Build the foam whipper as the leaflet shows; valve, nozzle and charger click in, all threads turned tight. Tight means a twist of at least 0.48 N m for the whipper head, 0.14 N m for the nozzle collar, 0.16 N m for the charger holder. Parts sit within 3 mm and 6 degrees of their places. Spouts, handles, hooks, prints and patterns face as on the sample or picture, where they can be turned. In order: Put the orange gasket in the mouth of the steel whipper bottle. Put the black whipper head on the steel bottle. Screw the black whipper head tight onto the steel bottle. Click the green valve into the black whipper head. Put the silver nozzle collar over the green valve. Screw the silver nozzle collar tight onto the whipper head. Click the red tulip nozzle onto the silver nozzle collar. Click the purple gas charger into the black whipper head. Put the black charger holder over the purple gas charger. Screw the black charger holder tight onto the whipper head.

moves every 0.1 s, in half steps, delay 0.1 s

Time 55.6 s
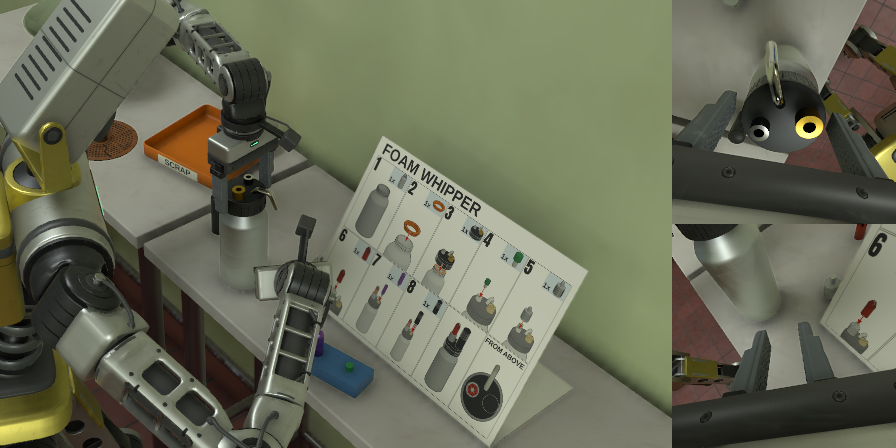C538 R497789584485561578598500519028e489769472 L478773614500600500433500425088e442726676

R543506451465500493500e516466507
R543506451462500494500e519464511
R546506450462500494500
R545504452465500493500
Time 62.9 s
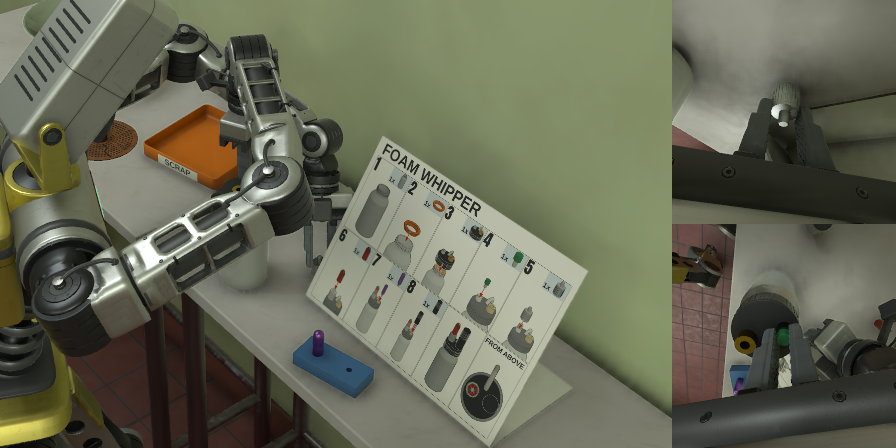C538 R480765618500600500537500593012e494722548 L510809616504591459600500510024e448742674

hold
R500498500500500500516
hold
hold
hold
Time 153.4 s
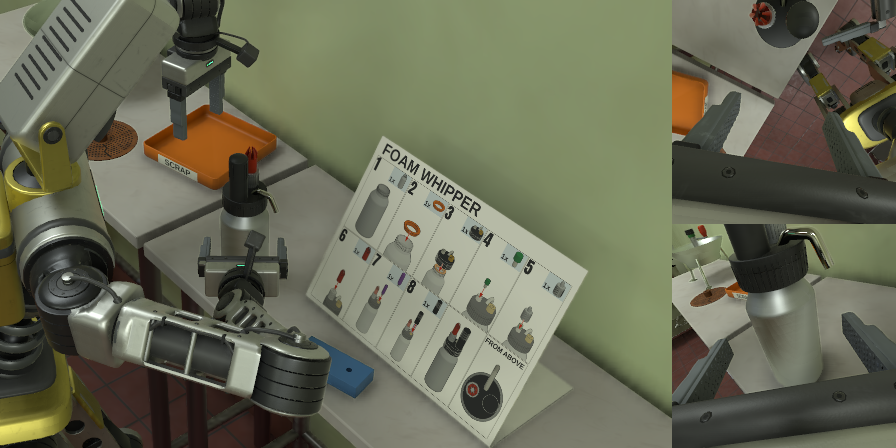C538 R479785601496519598600500504106e501742486 L460742619500600500447500415080e430714679

done
